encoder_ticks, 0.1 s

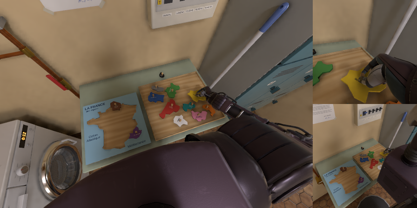R joints -29 55 -1 104 6 -32 107, 386 -397 928, 43 33 -84, 61 -79 0, 1, tips 13 29 104, 13 49 105, 6 37 57, -8 33 51, -17 33 46. Torso joints 844. Camera 109 -25 1545, 43 -15 -89, -34 -94 0
1716,2673,2033,3227,2111,1686,3263,1,13,29,104,13,49,105,6,37,57,-8,33,51,-17,33,46,844

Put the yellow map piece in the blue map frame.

1693,2692,2056,3257,2126,1669,3268,0,14,37,102,15,42,103,6,37,55,-8,33,49,-17,33,45,844
